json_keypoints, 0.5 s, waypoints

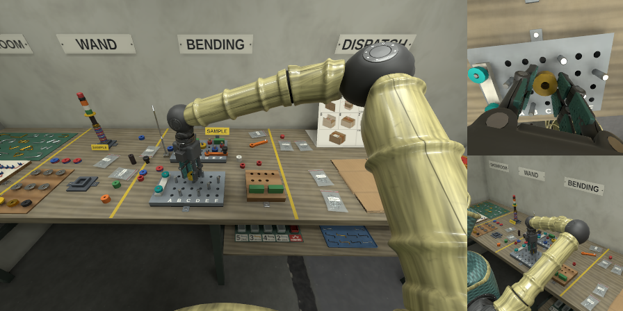R 621 233 854, 1 1 -100, -28 -96 -1, 36. Base. Head 7 37. Camera 137 10 1322, 79 10 -60, 12 -99 0
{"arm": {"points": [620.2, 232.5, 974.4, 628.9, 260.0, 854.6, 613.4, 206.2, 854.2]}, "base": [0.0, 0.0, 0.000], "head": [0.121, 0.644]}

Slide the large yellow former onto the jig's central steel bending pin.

{"arm": {"points": [620.4, 232.9, 962.9, 627.7, 255.8, 843.1, 614.9, 211.5, 842.7]}}
